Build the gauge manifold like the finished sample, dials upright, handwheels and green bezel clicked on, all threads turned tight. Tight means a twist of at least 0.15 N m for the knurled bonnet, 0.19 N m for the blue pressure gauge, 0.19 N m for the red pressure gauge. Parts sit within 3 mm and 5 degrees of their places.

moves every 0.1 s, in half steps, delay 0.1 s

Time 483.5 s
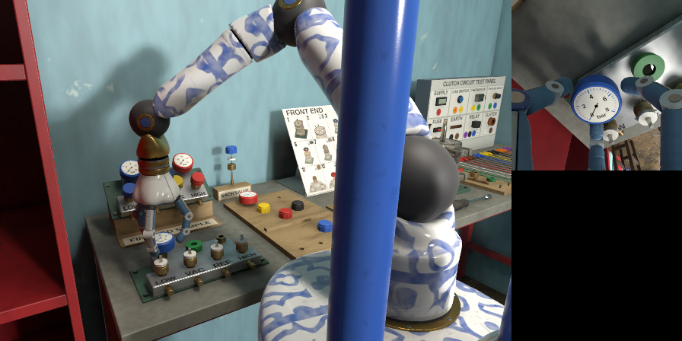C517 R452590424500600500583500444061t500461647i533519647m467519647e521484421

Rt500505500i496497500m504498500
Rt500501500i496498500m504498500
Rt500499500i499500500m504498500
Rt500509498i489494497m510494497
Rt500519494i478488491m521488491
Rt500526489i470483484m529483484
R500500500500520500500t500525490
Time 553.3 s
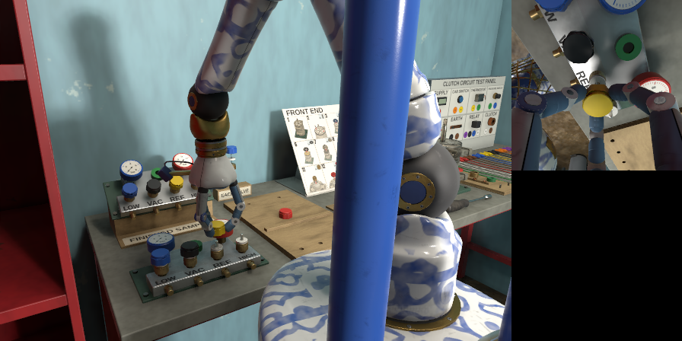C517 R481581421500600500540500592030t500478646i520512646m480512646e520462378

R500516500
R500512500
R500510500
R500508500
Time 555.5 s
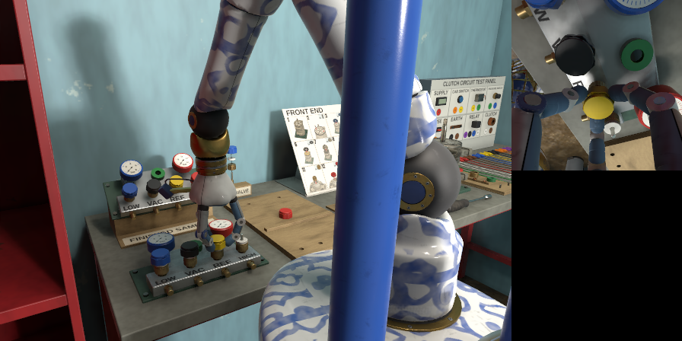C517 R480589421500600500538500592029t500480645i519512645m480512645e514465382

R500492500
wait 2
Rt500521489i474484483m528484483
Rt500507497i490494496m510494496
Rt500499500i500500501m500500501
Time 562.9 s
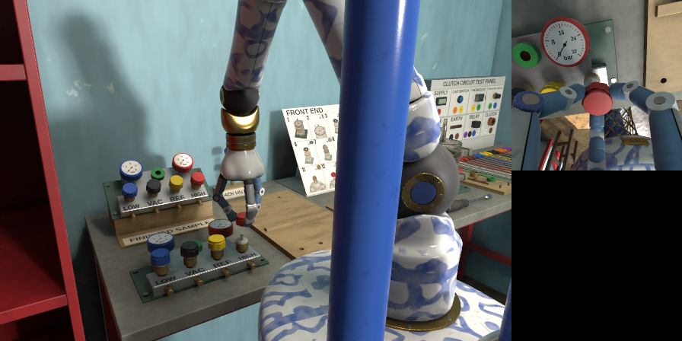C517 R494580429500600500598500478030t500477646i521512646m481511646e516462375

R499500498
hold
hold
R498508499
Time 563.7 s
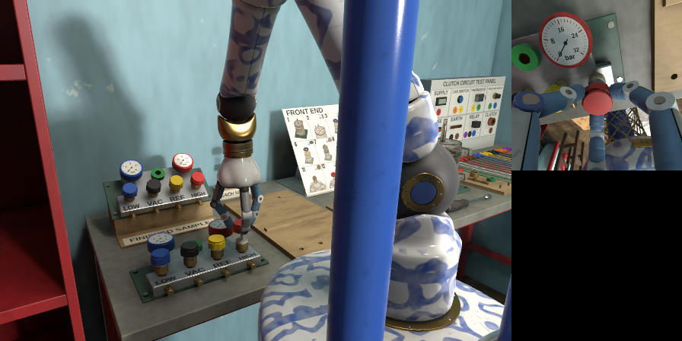C517 R493584428500600500597500475030t500477646i521512646m481511646e514463375

R500510500
R500506500
R500504500
hold
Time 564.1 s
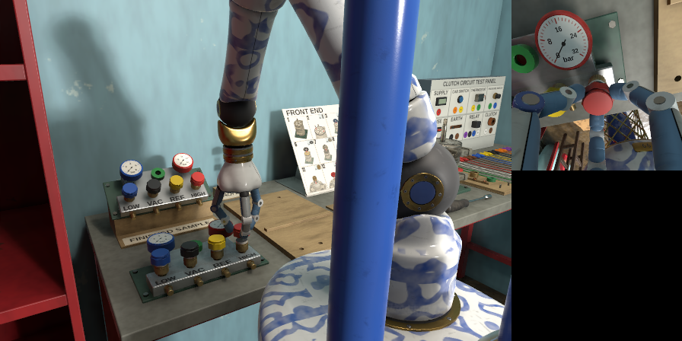C517 R493586428500600500597500475030t500477646i521512646m481511646e512464375

R500502500
hold
hold
R500506500t500519491i474485484m527488485
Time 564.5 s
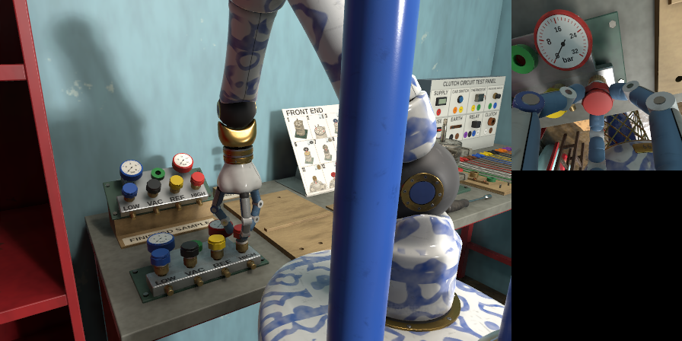C517 R493586428500600500597500475030t500477646i521512646m481511646e512464376

R500516500t500526486i466480475m534483476
R500518500t500527485i465480474m535483475
R500516500i464480473
R502518501
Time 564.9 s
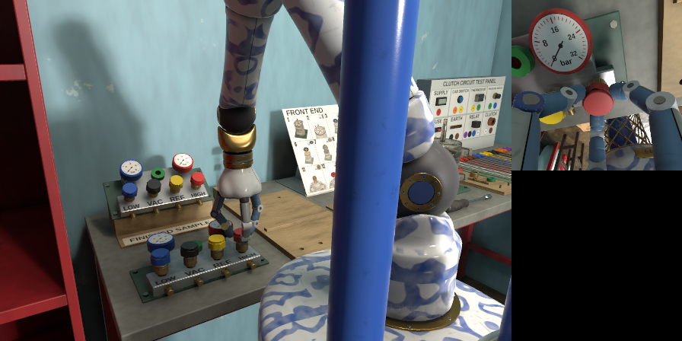C517 R493589428500600501597500475029t500478645i521512646m482511646e510466377

R502524501i465480474
R500524500i465480475m533480474
R500524500498500499500
hold
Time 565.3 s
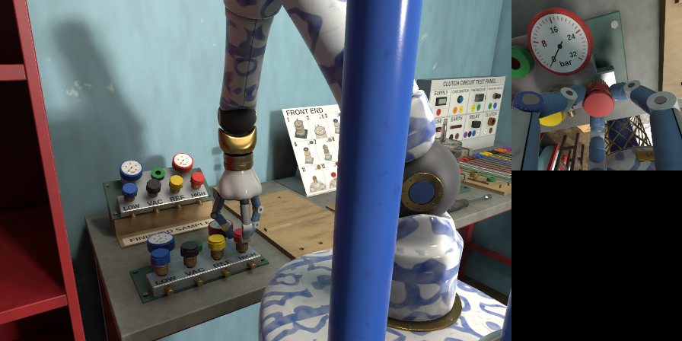C517 R493589428500600501597500475029t500478644i521512645m482511645e510466377

hold
R500510500
R500498500
R500494500
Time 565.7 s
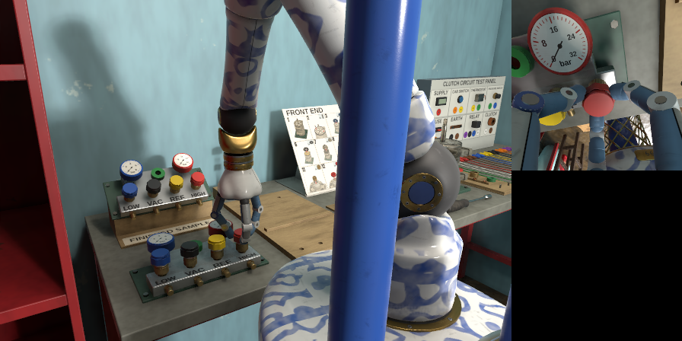C517 R493589428500600500597500475029t500478645i521512645m482510644e510466377

R500494500
R500494500
hold
R500494500
hold
Rt500520490i472484483m527485483
Rt500507497i490494496m510494496
Rt500499500i500500501m499500500
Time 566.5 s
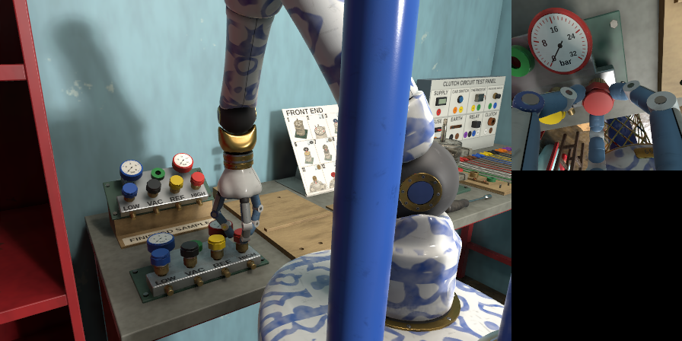C517 R493589428500600500597500475029t500478645i521512646m482511645e511466377

Rt500499500i501500500
Rt500499499i501501499m499501499
Rt500498499i501501499m499501499
Ri501501499
Rm499501500
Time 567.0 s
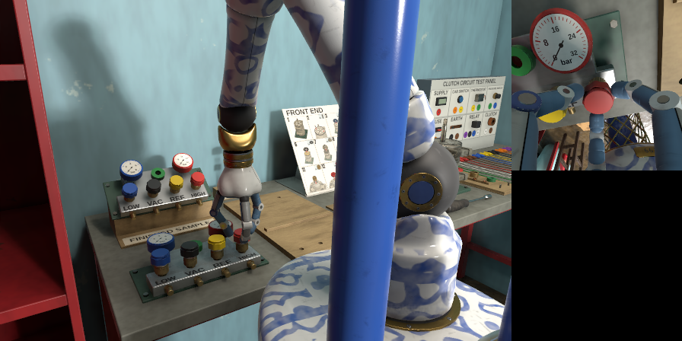C517 R493588428500600500597500475036t500474645i524513646m479512645e511465377

R500498500
R500490500t500499501m497502500
R500476500t500498502i501501501m496502501
R502460501t500497502
R501446498500502500500i501501501
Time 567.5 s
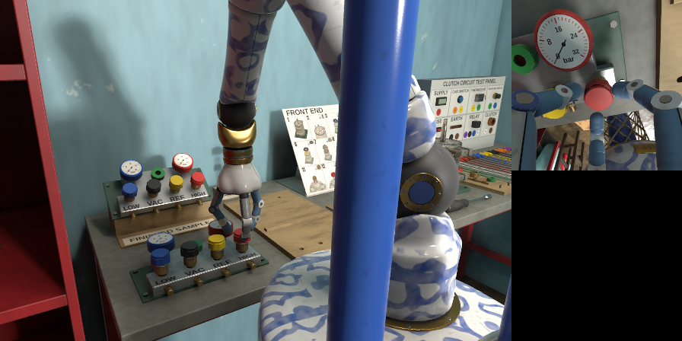C517 R493586428500600500597500475039t500473646i525514646m477514645e513464376

R493432488500510500500
R486424475500522500500
R482426466500532500500
R479438461501538498500
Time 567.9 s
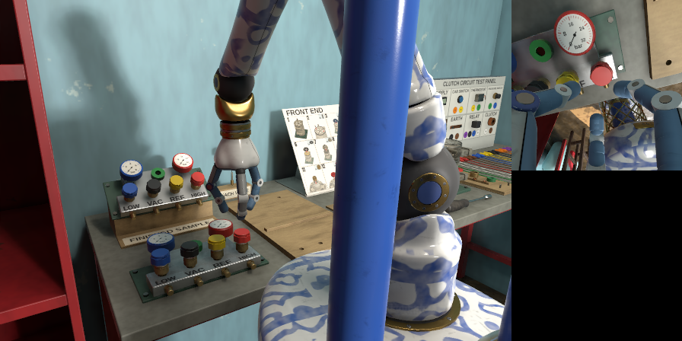C517 R492571425499600500594501467043t500471647i526515647m475514646e524459370

R479456461501536498500
R482474468500528500500
R491486481500516500500
hold
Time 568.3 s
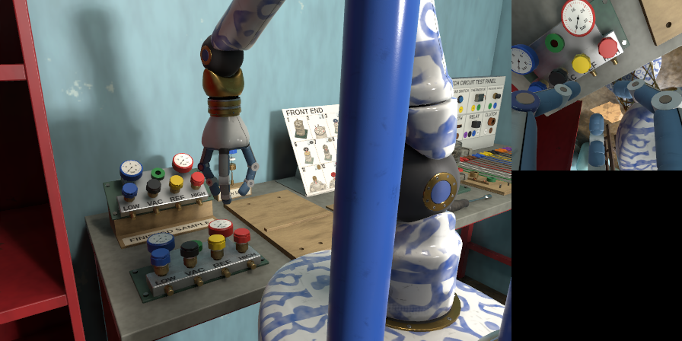C517 R488561418500600501583500445043t500471647i526515647m475514646e535456367

hold
R498500499
hold
R500500500
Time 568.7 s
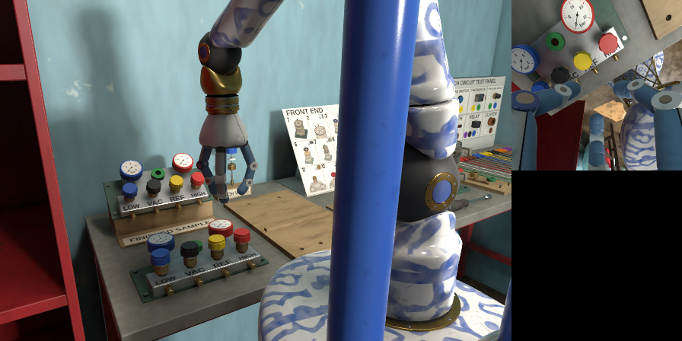C517 R487561417500600500582500443043t500471647i526515647m475514646e536456367

hold
hold
hold
hold
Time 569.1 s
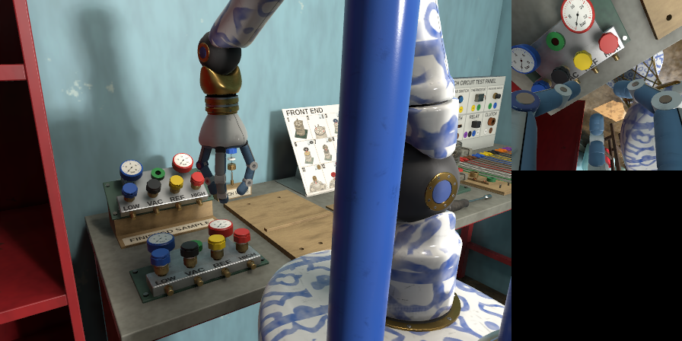C517 R487561417500600500582500443043t500471647i526515647m475514646e535456367

hold
hold
hold
hold
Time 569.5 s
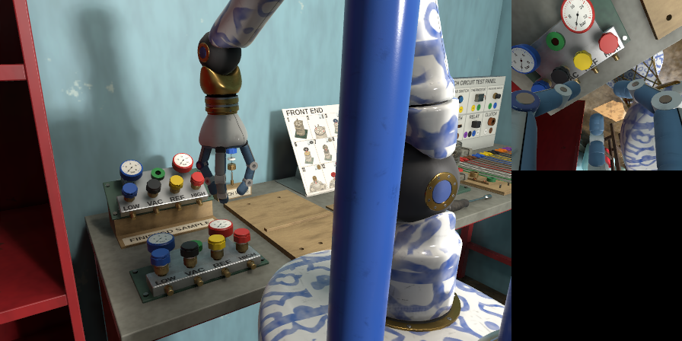C517 R487561417500600500582500443043t500471647i526515647m475514646e535456367

done
